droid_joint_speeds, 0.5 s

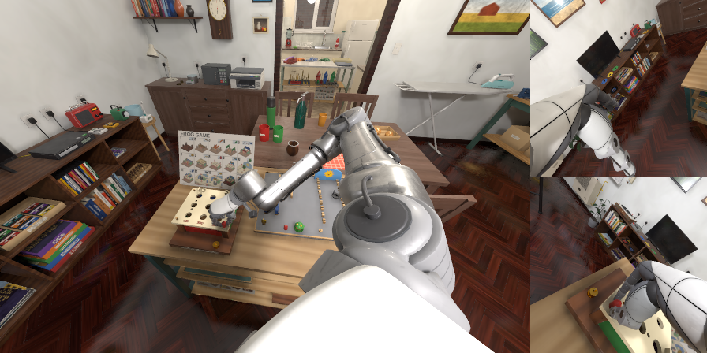R joints 58 73 -98 127 20 -26 45, 510 -195 122, 12 -1 -99, 51 86 5, 2, tips 16 36 133, 18 62 135, 7 47 70, -10 35 72. L joints 119 128 -87 132 -86 84 -137, 353 419 492, -1 0 -100, -97 -26 1, 104, tips 9 10 133, 25 -112 135, 6 -113 135, -11 -113 131. Torso joints 794. Base. Head -42 42. Camera 114 -56 719, 55 -50 -67, -67 -74 0

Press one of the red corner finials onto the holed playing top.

[0.02, 0.02, 0.00, 0.04, 0.01, -0.02, 0.00, 1.00, 0.000, -0.035, 0.023, -0.007, 0.030, 0.024, 0.000, 0.000, 0.000, 0.000, 0.000, 0.000, 0.00, 0.01, 0.00, 0.01, 0.00, 0.00, 0.00, 0.00, 0.000, 0.000, 0.000, 0.000, 0.000, 0.000, 0.000, 0.000, 0.000, 0.000, 0.000, 0.000, 0.001, 0.000, 0.000, 0.000, 0.00, 0.00]
